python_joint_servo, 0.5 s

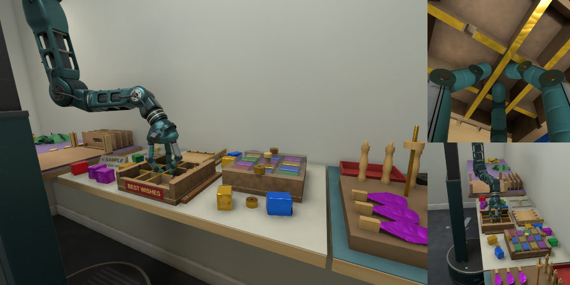R joints 74 0 92 -16 -52 -156, 159 -363 47, 0 -4 -100, 4 100 -4, 21, tips 0 -20 153, 15 9 152, -16 9 152. Torso joints 811. Base. Camera -318 -777 261, 87 44 -21, 44 -90 -4
arm.servo_j([1.285, -0.006, 1.599, -0.282, -0.906, -2.717])
arm.gripper.move(0.021)
arm.move_thumb(0.000, -0.020, 0.153)
arm.move_index(0.015, 0.009, 0.152)
arm.move_middle(-0.016, 0.009, 0.152)
torso.move(0.811)
base.move(0.000, 0.000, 0.000)

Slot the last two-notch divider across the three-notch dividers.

arm.servo_j([1.145, 0.085, 1.609, -0.358, -1.056, -2.600])
arm.gripper.move(0.028)
arm.move_thumb(0.000, -0.022, 0.153)
arm.move_index(0.019, 0.011, 0.153)
arm.move_middle(-0.020, 0.011, 0.153)
